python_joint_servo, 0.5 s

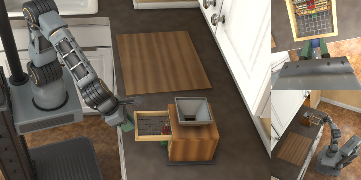R joints 70 7 111 38 48 -77, 291 -391 134, 54 -14 -83, -26 -97 0, 25. Torso joints 458. Base. Camera 43 -1103 1043, 25 67 -70, 95 -32 3
arm.servo_j([1.226, 0.114, 1.939, 0.658, 0.843, -1.349])
arm.gripper.move(0.025)
torso.move(0.458)
base.move(0.000, 0.000, 0.000)

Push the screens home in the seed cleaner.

arm.servo_j([1.063, 0.278, 1.727, 0.601, 0.793, -1.152])
arm.gripper.move(0.000)
